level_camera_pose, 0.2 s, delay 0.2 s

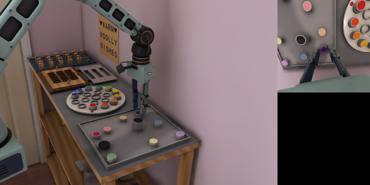R 15 515 931, -1 100 0, -66 0 75, 36. Camera 568, 1 44 90, 100 -3 0
R504629483499600500434500575036

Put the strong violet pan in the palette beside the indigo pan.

R504630483499600499434500575036
